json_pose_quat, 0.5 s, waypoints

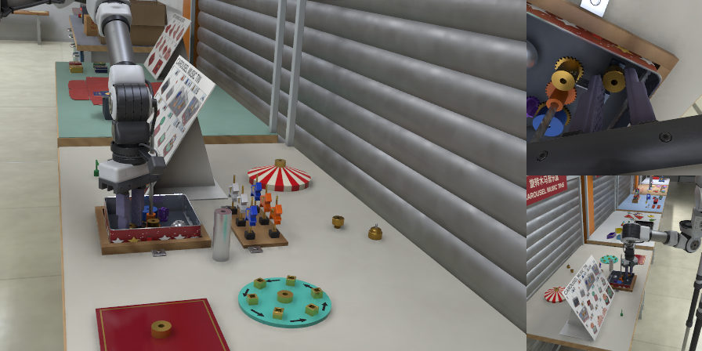R 598 -116 45, 0 0 -100, -77 -64 0, 22. Base. Camera 496 -1215 509, 29 90 -31, 96 -28 7
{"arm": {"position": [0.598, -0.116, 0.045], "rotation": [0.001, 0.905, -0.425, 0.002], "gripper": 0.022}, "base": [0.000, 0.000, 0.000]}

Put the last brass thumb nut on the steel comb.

{"arm": {"position": [0.598, -0.116, 0.047], "rotation": [0.001, 0.902, -0.432, 0.002], "gripper": 0.037}}
